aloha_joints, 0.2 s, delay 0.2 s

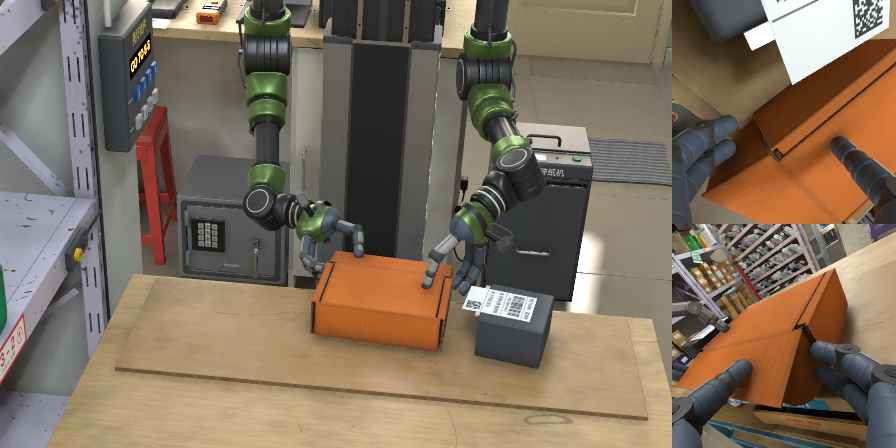R joints -9 -17 72 119 -68 -18, 428 -30 58, 87 47 -16, 37 -83 -43, 52, tips 0 -36 145, 12 31 146, -12 35 146. L joints 11 -12 100 63 -59 107, 486 162 68, 28 -34 -90, 67 -60 43, 80, tips 0 49 146, 12 -48 147, -12 -49 146. Torso joints 770. Base. Camera 2180 101 1116, -87 -7 -49, -10 99 4
[0.196, -0.204, 1.743, 1.092, -1.024, 1.868, 0.64, 0.000, 0.049, 0.146, 0.012, -0.048, 0.147, -0.012, -0.049, 0.146, -0.156, -0.303, 1.256, 2.077, -1.189, -0.318, 0.41, 0.000, -0.036, 0.145, 0.012, 0.031, 0.146, -0.012, 0.035, 0.146, 0.770, 0.000, 0.000, 0.000]

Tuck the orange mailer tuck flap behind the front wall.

[0.199, -0.190, 1.733, 1.092, -1.063, 1.811, 0.63, 0.000, 0.049, 0.145, 0.012, -0.047, 0.146, -0.012, -0.047, 0.146, -0.227, -0.336, 1.298, 2.103, -1.037, -0.494, 0.25, 0.000, -0.030, 0.144, 0.012, 0.029, 0.146, -0.012, 0.029, 0.146, 0.769, 0.000, 0.000, 0.000]
